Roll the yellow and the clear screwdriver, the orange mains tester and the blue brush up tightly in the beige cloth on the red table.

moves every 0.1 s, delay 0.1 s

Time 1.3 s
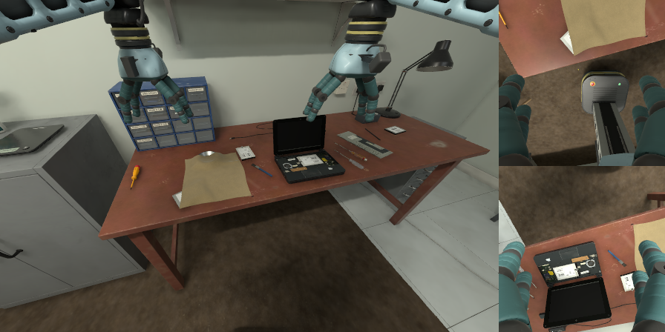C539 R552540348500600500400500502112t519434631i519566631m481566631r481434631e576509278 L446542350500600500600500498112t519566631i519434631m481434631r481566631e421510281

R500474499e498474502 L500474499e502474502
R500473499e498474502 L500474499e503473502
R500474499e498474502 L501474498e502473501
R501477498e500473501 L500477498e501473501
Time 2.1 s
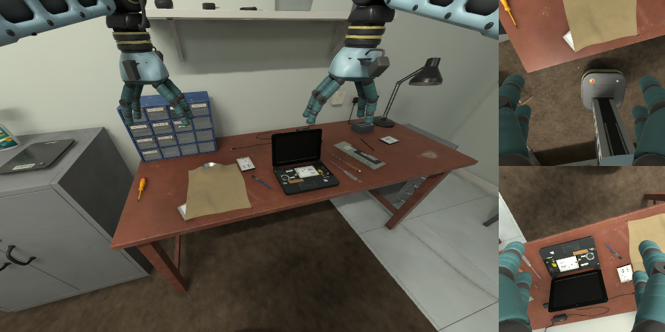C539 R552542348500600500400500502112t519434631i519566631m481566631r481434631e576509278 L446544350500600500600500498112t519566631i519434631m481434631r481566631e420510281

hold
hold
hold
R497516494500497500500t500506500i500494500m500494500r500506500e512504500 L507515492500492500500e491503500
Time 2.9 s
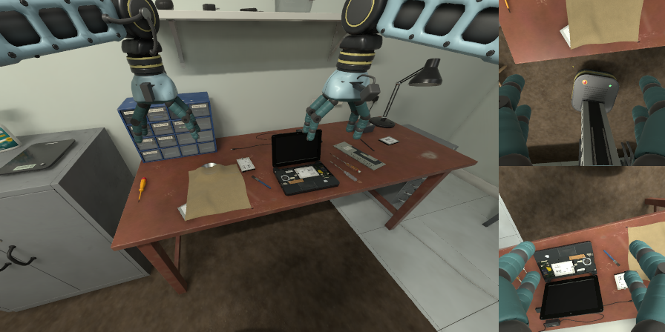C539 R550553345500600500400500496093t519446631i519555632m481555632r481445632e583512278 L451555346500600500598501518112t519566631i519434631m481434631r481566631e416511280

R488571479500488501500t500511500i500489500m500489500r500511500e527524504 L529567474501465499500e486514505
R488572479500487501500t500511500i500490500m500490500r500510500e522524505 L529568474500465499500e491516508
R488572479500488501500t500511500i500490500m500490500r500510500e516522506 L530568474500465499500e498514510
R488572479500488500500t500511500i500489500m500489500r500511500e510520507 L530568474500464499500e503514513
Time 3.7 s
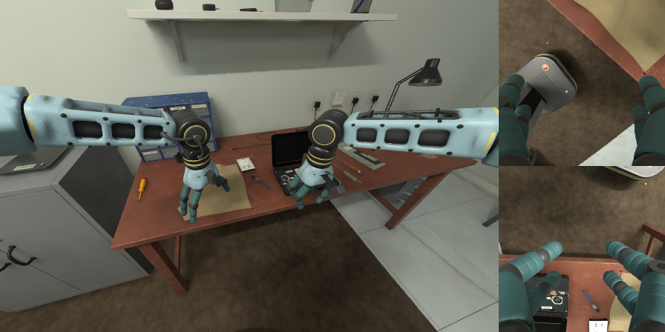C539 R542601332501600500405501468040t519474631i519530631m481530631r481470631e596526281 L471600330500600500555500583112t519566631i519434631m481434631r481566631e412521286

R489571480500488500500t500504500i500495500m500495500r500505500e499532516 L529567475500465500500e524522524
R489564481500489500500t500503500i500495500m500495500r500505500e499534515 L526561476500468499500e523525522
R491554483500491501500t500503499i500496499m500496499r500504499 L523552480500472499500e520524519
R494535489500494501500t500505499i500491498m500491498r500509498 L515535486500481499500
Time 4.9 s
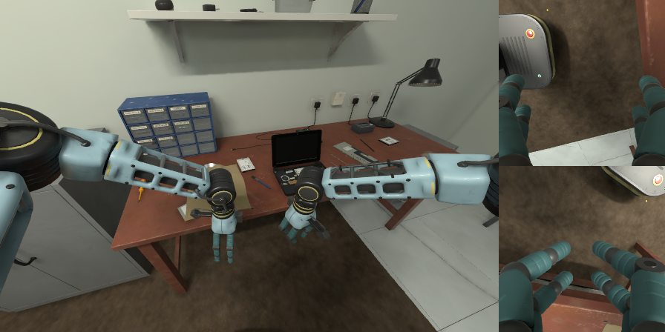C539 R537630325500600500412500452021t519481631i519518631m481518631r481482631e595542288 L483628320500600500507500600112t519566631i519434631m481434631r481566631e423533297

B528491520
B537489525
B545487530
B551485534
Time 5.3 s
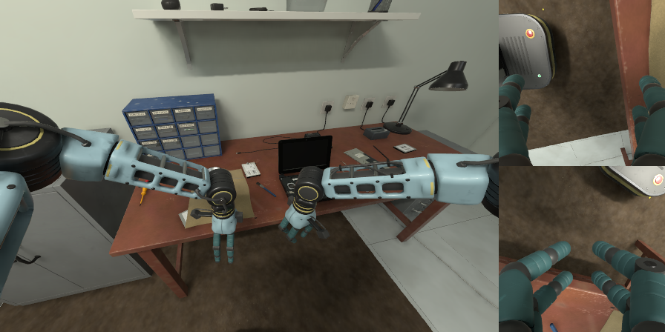C539 R537631324500600500412500452021t519481631i519518631m481518631r481482631e595542284 L483629319500600500507500600112t519566631i519434631m481434631r481566631e423533294

R499499497 B554484537
B556484538
B556485538
B554485537
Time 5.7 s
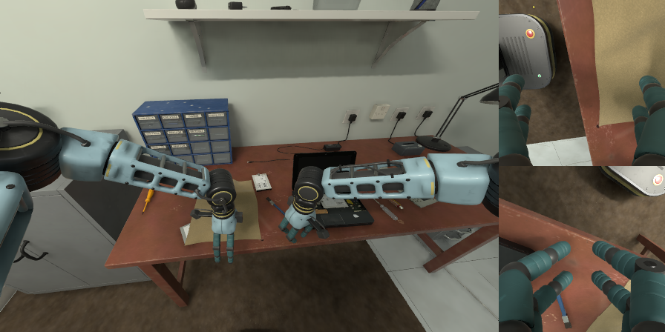C539 R537631325500600500412500452021t519481631i519518631m481518631r481482631e595542284 L483628320500600500507500600112t519566631i519434631m481434631r481566631e422533295

B550486534
B545487530
B537489526
B529491520
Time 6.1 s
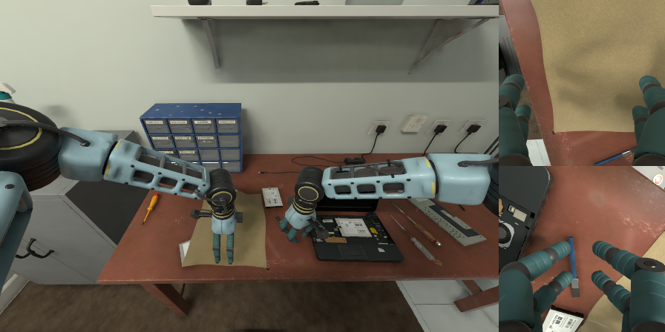C539 R537631324500600500412500452021t519481631i519518631m481518631r481482631e595542285 L483628319500600500507500600112t519566631i519434631m481434631r481566631e423532295

B520494514
B510497507
hold
hold
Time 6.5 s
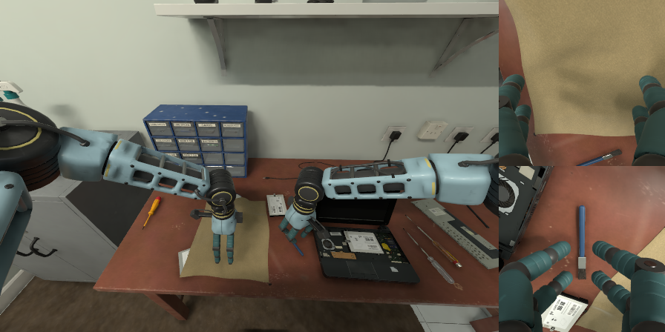C539 R537631324500600500412500452021t519481631i519518631m481518631r481482631e595541287 L483628319500600500507500600112t519566631i519434631m481434631r481566631e423532295

hold
hold
hold
hold
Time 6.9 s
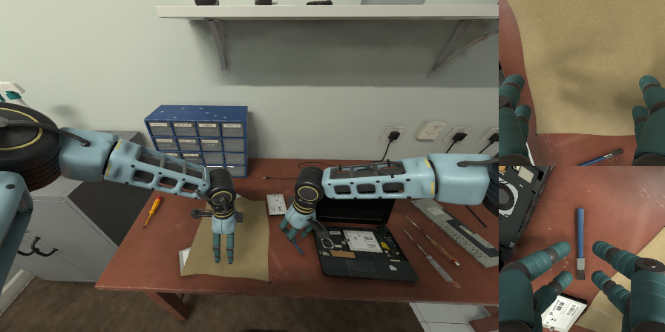C539 R537631324500600500412500452021t519481631i519518631m481518631r481482631e595542288 L483628319500600500507500600112t519566631i519434631m481434631r481566631e423533297

hold
R501510498
R502520497e500513503
R502528497e501521504
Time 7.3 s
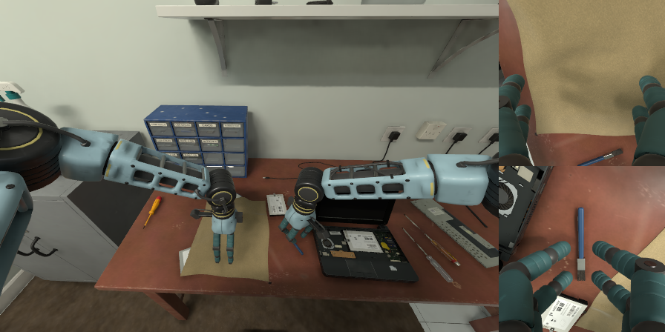C539 R537632324500600500412500452021t519481631i519518631m481518631r481482631e595542289 L483628319500600500507500600112t519566631i519434631m481434631r481566631e423533297

R502527498e500520504
R501519498e499513503
Re500506501
hold
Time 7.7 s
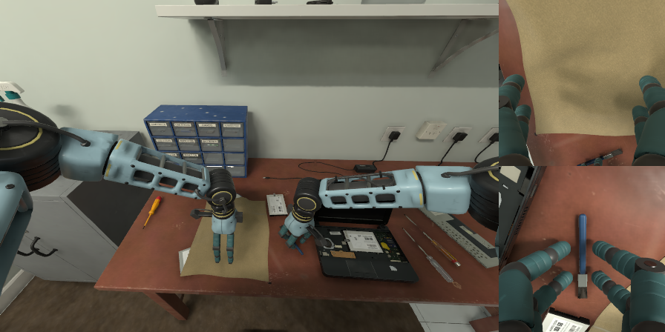C539 R538640324500600500412500452021t519481631i519518631m481518631r481482631e595548289 L483628319500600500507500600112t519566631i519434631m481434631r481566631e423532297

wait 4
R499501499
R499501498
hold
hold
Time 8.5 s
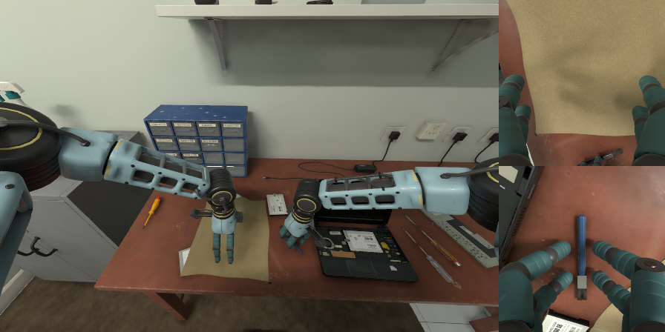C539 R538640324500600500412500452021t519481631i519518631m481518631r481482631e595548290 L483628319500600500507500600112t519566631i519434631m481434631r481566631e423532297

hold
R500501499
R500503499
R500505499
R500507499
R500507500
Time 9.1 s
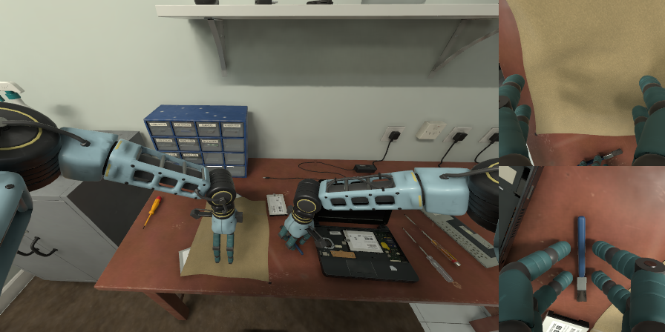C539 R538641323500600500412500452021t519481631i519518631m481518631r481482631e595549290 L483628319500600500507500600112t519566631i519434631m481434631r481566631e423532297

R500507500
R499507500
R500501499
Ri500501500m500501500r500499500
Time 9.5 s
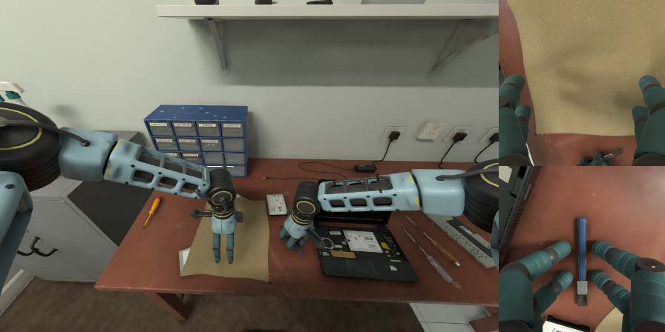C539 R538642324500600500412500452021t519481631i519518631m481518631r481482631e595550290 L483628319500600500507500600112t519566631i519434631m481434631r481566631e423532297

hold
hold
hold
R499500499
Rt500499500
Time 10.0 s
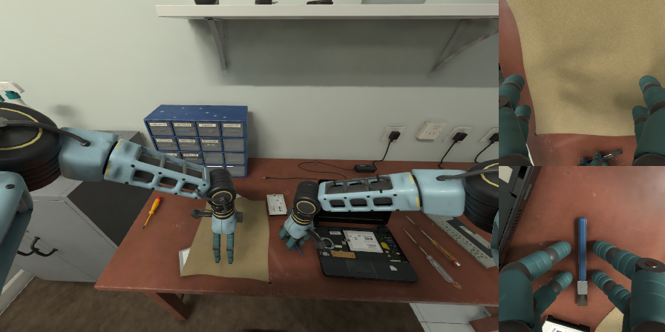C539 R538642324500600500412500452022t519481631i519519631m481519631r481481631e595550290 L483628319500600500507500600112t519566631i519434631m481434631r481566631e423532297

R499501499
R499501500t500502500i500498500m500498500r500502500
Rt500505500i500495500m500495500r500505500
hold
Rt500505500i500495500m500495500r500505500
Rt500505500i500495500m500495500r500505500
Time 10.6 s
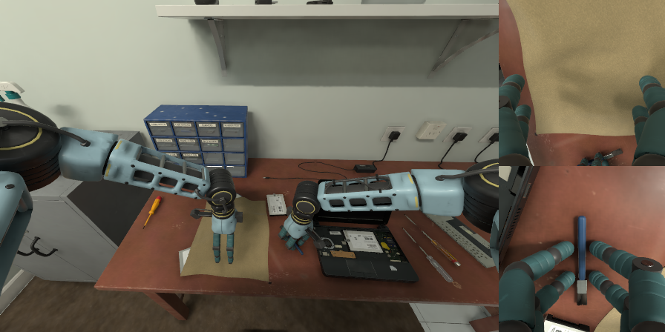C539 R538642324500600500412500452014t519485631i519515631m481515631r481485631e595550290 L483628319500600500507500600112t519566631i519434631m481434631r481566631e423532297

Rt500505500i500495500m500495500r500505500
Rt500505500i500495500m500495500r500505500
Rt500505500i500495500m500495500r500505500
Rt500502499i500497499m500497499r500503499
Rt500505497i500492496m500492496r500508496
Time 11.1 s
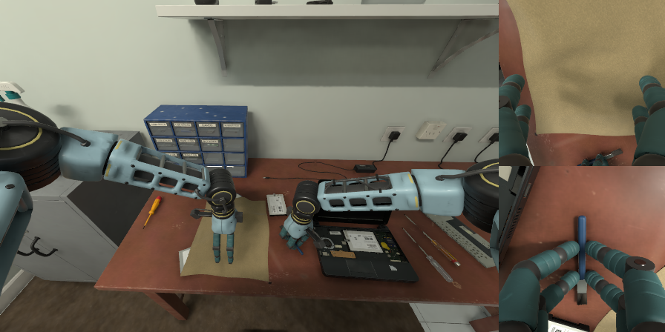C539 R538642324500600500412500452004t519490631i519510631m481510631r481490631e595550290 L483628319500600500507500600112t519566631i519434631m481434631r481566631e423532297

Ri500491496
Ri500492496
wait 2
R500492499i500493497
R500482499
R501466499
R503457497500499499500 L502501499
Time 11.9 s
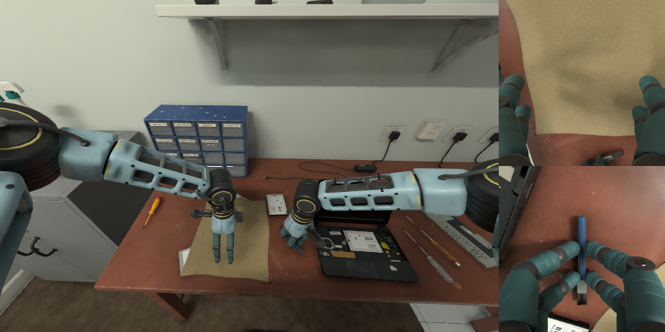C539 R537640324500600500412500452003t519490631i519510631m481510631r481490631e596549290 L483628319500600500507500600112t519566631i519434631m481434631r481566631e423532297

R508460494500491499500 L512504498
R512469492500481500500e515485485 L524507498
R515481491500470500500e516491485 L535510497
R516489491499463500500e515494486 L541511497
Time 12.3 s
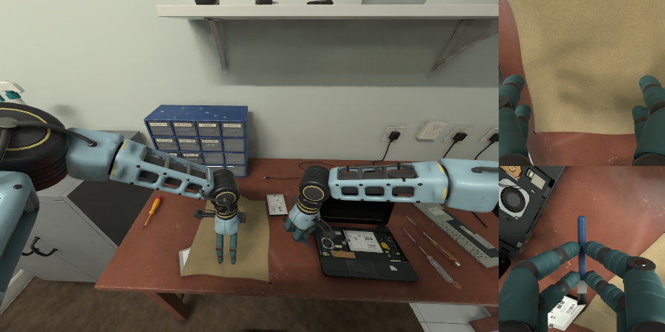C539 R540627323500600500417500445003t519490631i519510631m481510631r481490631e600544285 L486629319500600500507500600112t519566631i519434631m481434631r481566631e426533298

R517494490499459499500 L542514497
R517496489500457499500 L540517497
R518496488500457500500 L533522497
R519497488500457500500 L523525497
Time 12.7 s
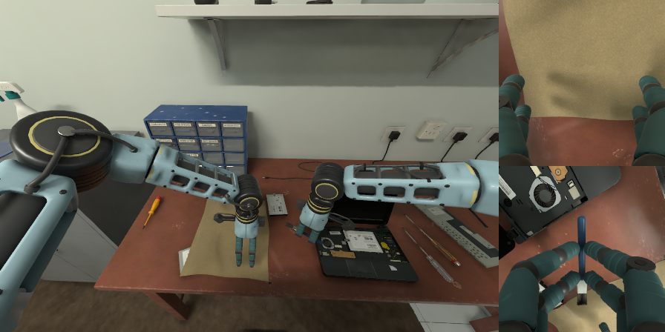C539 R546624319500600500454500411003t519490631i519510631m481510631r481490631e607543279 L501634318499600499507501600112t519566631i519434631m481434631r481566631e441539301

R520497488500457500500e516501482 L513525498
R519498488500457499500 L505521499
R517498489500461499500 L501514499
R515498490500466499500
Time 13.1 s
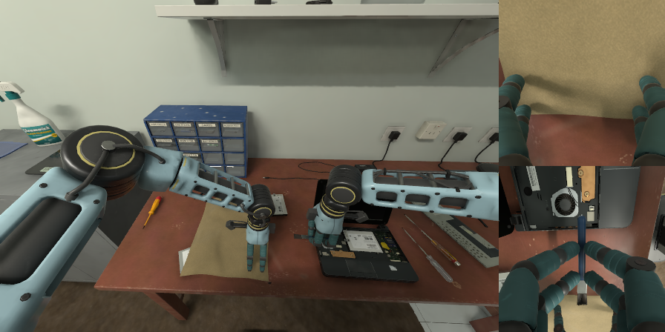C539 R552623316500600500496500400003t519490631i519510631m481510631r481490631e611544274 L506641318499600499507501600112t519566631i519434631m481434631r481566631e445543302

R510499493500477500500
hold
hold
hold
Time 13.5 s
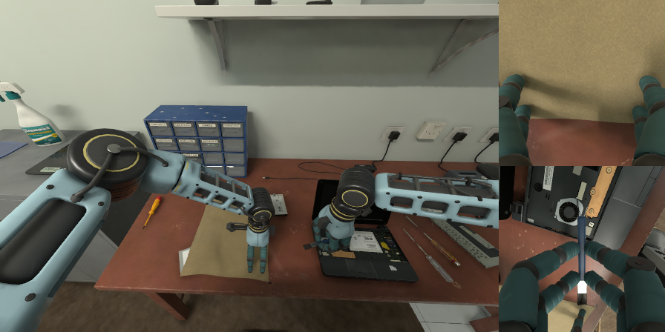C539 R556622313500600500526501404003t519490631i519510631m481510631r481490631e615545270 L506643318500600500507500600112t519566631i519434631m481434631r481566631e445544303

R499501499500500499500
hold
hold
hold
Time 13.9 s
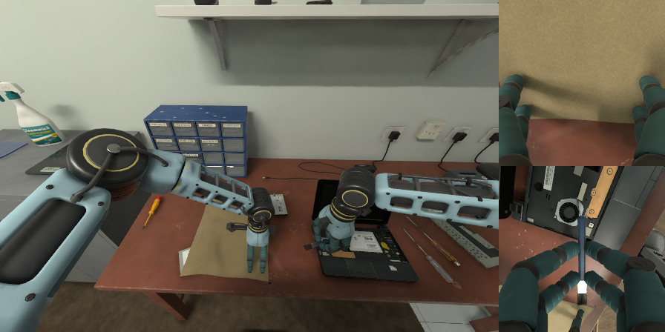C539 R556622313500600500527500404003t519490631i519510631m481510631r481490631e615545270 L506643318500600500507500600112t519566631i519434631m481434631r481566631e445544302

hold
L498502499
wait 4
L500503500
L505503502500496500500
L510502505500492500500
L515502507500489500500
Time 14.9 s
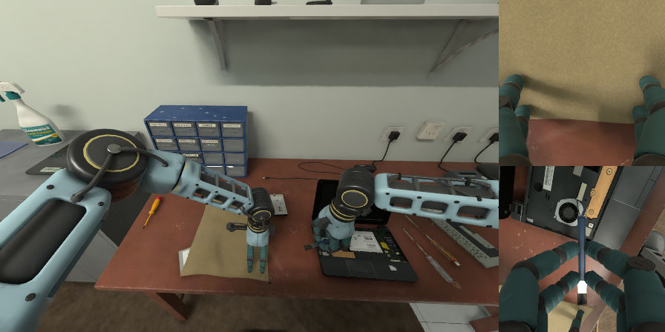C539 R556622313500600500527500404003t519490631i519510631m481510631r481490631e615545270 L506643319500600500506500600112t519566631i519434631m481433631r481566631e445545303

L517502509500488500500
L518502509501488500500
L517502510501488500500
L517502510500488499500m500502500
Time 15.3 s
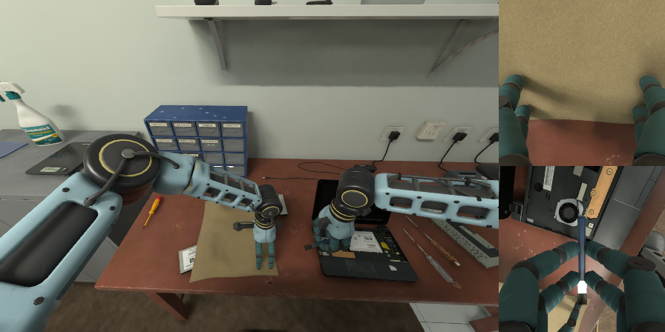C539 R556622313500600500527500404003t519490631i519510631m481510631r481490631e614545270 L511643321500600500494500600112t519566631i519434631m481433631r481566631e450547302

L516502511500488499500m500502501
L516502512500488499500
L515502511500488500500i500501500
L510502508
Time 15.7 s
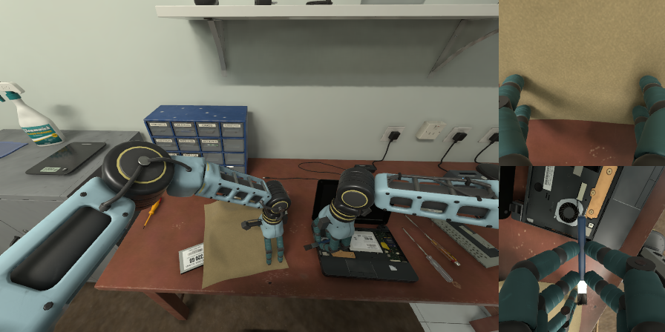C539 R556622313500600500527500404003t519490631i519510631m481510631r481490631e614545270 L517643325500600500480500598112t519566631i519434631m481434631r481566631e455550302

L506502504501495500500
Li500501501m500502501
L500502500t500499500i500500501r500499500
hold
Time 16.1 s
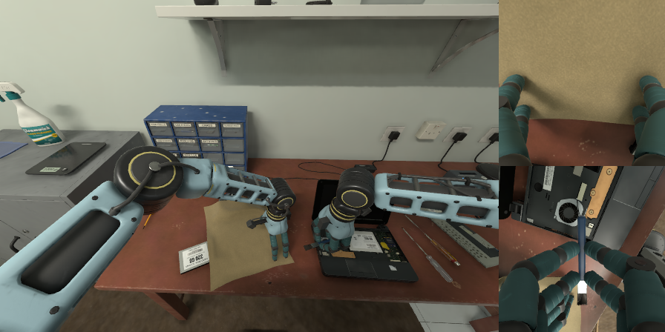C539 R556622313500600500527500404003t519490631i519510631m481510631r481490631e614545270 L520643327500600500473500596112t519566631i519434631m481433631r481566631e458551301

hold
L499494499i500501500m500503501
L499484499
R499500499 L499469499
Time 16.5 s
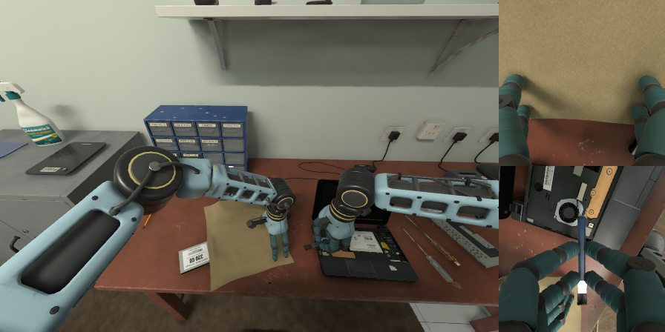C539 R556622313500600500527500404003t519490631i519510631m481510631r481490631e614545270 L520642327500600500473500596112t519565631i519434631m481434631r481566631e458551301

R496500500 L496459500500499500500t500495500i500506499m500505499r500494500
R483500503 L482458504500495500500t500488500i500511499m500511499r500488500
R468501509 L465465509500489500500t500488500i500511500m500511500r500488500
R451502515e464491539 L446479515500483500500t500489500i500511500m500511500r500489500
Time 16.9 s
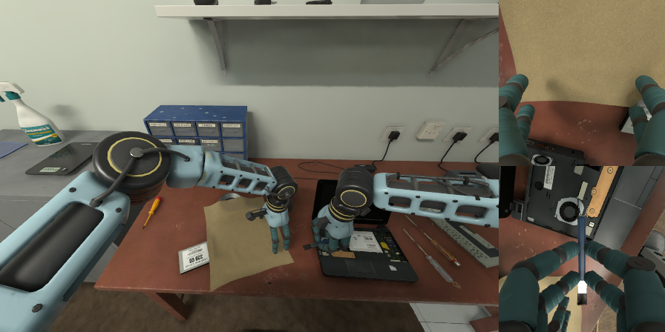C539 R554622314500600500527500404003t519490631i519510631m481510631r481490631e613545271 L518631328500600501471499596104t519560631i519440631m481440631r481560631e454544301

R439503518e453492545 L434492519499479500500t500488500i500512500m500511500r500489500
R433503519e447495544 L427500520499478500500t500488500i500511500m500511500r500489500
R431503520e444499540 L426503520499477500500t500489500i500511500m500511500r500489500
R432503520e442503535 L425504520500477500500t500489500i500511500m500511500r500489500
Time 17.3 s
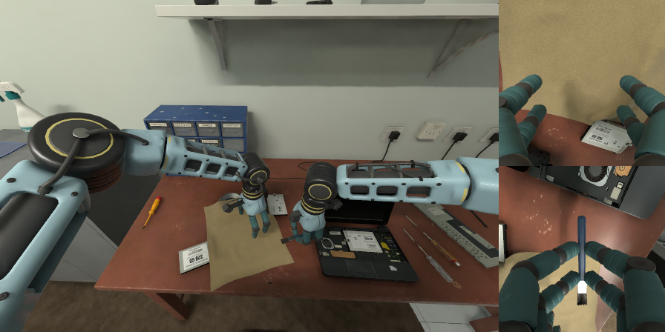C539 R535623320501600500527500404003t519490631i519510631m481510631r481490631e595542288 L496626334500600500449500586071t519542631i519455631m481455631r481545631e434537300

R431503520e439505531 L426503520500477500500t500488500i500511500m500511500r500489500e447507491
R431503520e437508525 L426503520500477501500t500495500i500512500m500511500r500488500e445514489
R431503520e436511520 L426504520500477501500t500495500i500505500m500505500r500495500e448520488
R432504520e435514515 L425504520500476501500t500497500i500505500m500505500r500495500e455515485
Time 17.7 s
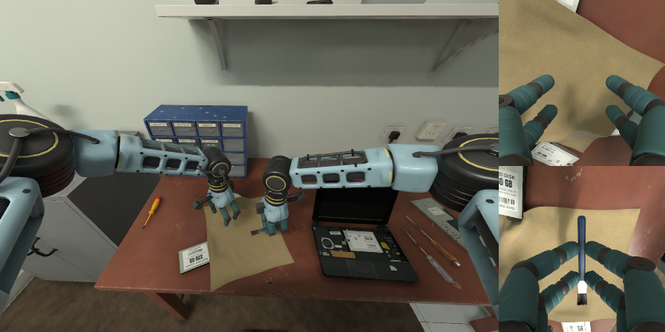C539 R515624327501600500527499404003t519490631i519510631m481510631r481490631e580543296 L475626341501600500430501572049t519531631i519466631m481466632r481534631e420538298

R435507520e435517510 L426504520500477501500t500497499i500504499m500504499r500496499e459518484
R445518516e442522505 L426504520500477501500t500494498i500510498m500510498r500490498e465517484
R459530512t500503499e452527502 L426504520500477501500t500498499i500503499m500503499r500497499
R476538507e468527500 L427504520500477501500t500501500i500500501m500500501r500501500
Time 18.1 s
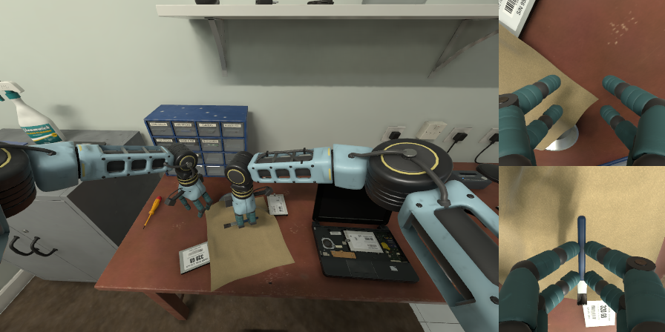C539 R494626333501600499527499404003t519490631i519510631m481510631r481490631e559549301 L451628348501600500414501551039t519527630i519472631m481472631r481527631e406544292

R490538503e483524500 L427503520500476501500t500502501i500497501m500497501r500503501
R499533501e492518499 L428503520500476501500
R502525500t500503499i500495498m500494498r500506498e494513500 L429503520501477501500
R502516500t500501499i500498499m500498499r500502499 L434503518501479501500
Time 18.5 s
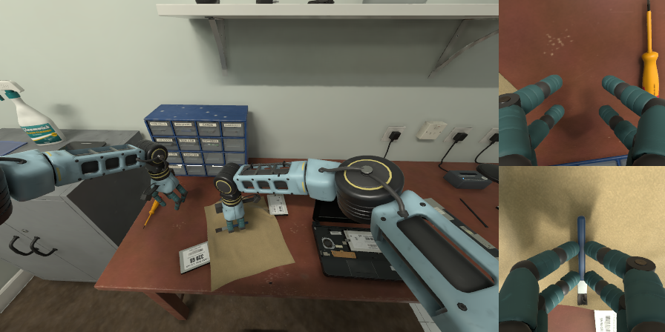C539 R487638335501600500527499404004t519490631i519510631m481510631r481490631e550557300 L426628355501600500403501525039t519528631i519472631m481472631r481528631e399547288

Rt500499500i500501500m500501500r500499500 L443503516501482501500
R501503499t500497500i500503500m500503500r500497500 L462501511501488501500
Rt500495500i500505500m500505500r500495500
hold
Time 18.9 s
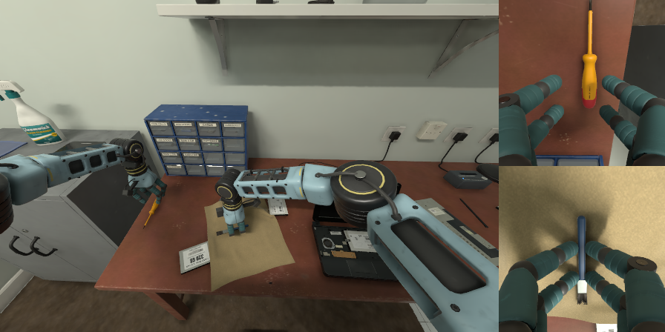C539 R488642335501600500527500404007t519488631i519512631m481511631r481488631e550559300 L406629361501600500400501504039t519528631i519472631m481472631r481528631e398551288

Rt500497500
Ri500502500m500502500r500498500 L501500499500500500500
hold
hold
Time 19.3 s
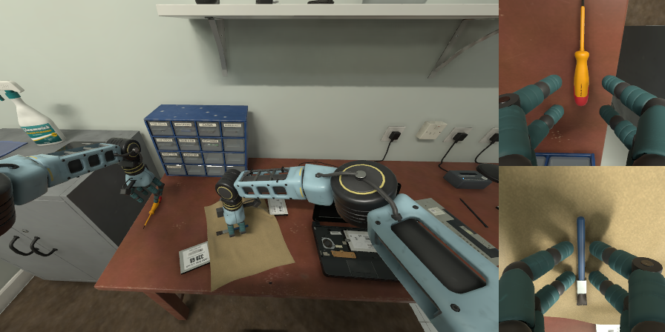C539 R488642335500600500527500404015t519484631i519516631m481516631r481484631e550559300 L404629362500600500400500502040t519528631i519472631m481472631r481528631e398551288

hold
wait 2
R502500499 L503499499
hold
hold
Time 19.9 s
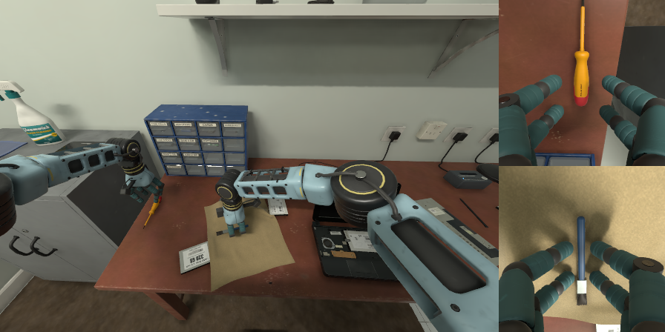C539 R488642335501600500527500404016t519484631i519516631m481516631r481484631e550559300 L405629362500600500400500502040t519528631i519472631m481472631r481528631e398551288

hold
hold
R501492499 L501511499
R501483499 L500521500500501500500
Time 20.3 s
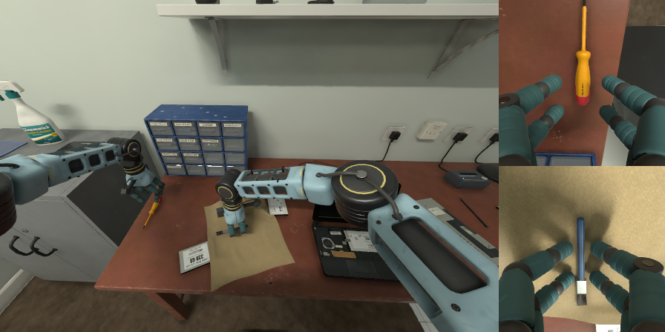C539 R488641335500600500527500404016t519484631i519516631m481516631r481484631e550559300 L405630362500600500400500502040t519528631i519472631m481472631r481528631e398552288

R502469499 L500528500
R506460498500501500500t500494500i500506500m500506500r500494500 L500529500
R522461494500507500500t500493500i500507500m500507500r500493500e527472500 L501525499
R540469490500513500500t500494500e543471498 L501519499t500495500i500505500m500505500r500495500
